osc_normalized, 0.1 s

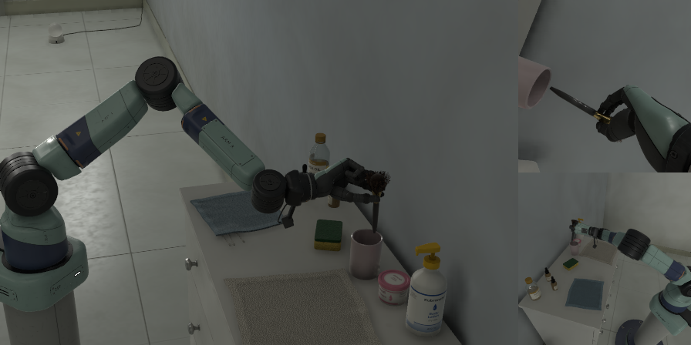R 731 330 1000, 99 11 -13, -8 97 23, 12, tips 15 32 124, 24 59 126, 6 60 125, -10 43 56, -22 42 51. Camera 1216 -1029 1788, -44 77 -46, 87 50 1

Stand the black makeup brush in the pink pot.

[0.000, -0.001, -0.103, 0.000, 0.000, 0.000, 0.99, 0.000, 0.000, 0.000, 0.000, 0.000, 0.000, 0.000, 0.000, 0.000, 0.000, 0.000, 0.000, 0.000, 0.000, 0.000]
